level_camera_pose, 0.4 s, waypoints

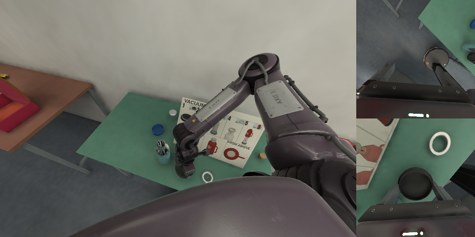R 36 629 175, 1 100 0, 30 0 -95, 86. L -538 213 50, 0 100 0, 95 0 31, 110. Base. Head -18 52. Camera 683, 0 79 61, 100 0 0
R509657294501600500530500405086 L365553263500600500595500531110 B500500500 E500500

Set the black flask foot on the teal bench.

R509658294501600500530500405082 L365553262500600500595500531110 E501500
